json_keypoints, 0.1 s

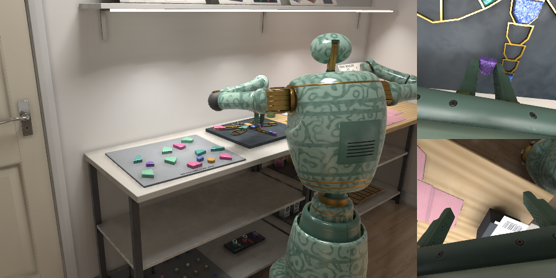R 399 -401 152, 0 0 -100, -87 49 0, 110. L 475 160 77, -1 1 -100, 29 -96 -1, 24. Base. Camera -1272 909 638, 91 -25 -32, -26 -97 0
{"right": {"points": [398.7, -401.1, 272.2, 455.7, -433.0, 152.4, 342.5, -369.2, 152.1]}, "left": {"points": [475.9, 159.7, 196.6, 481.3, 139.5, 76.5, 468.7, 181.5, 76.8]}, "base": [0.0, 0.0, 0.000]}

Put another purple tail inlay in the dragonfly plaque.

{"right": {"points": [398.5, -401.2, 272.3, 455.5, -432.9, 152.5, 342.2, -369.1, 152.2]}, "left": {"points": [476.7, 124.6, 191.6, 483.6, 105.0, 71.7, 469.5, 142.7, 71.5]}, "base": [0.0, 0.1, 0.000]}
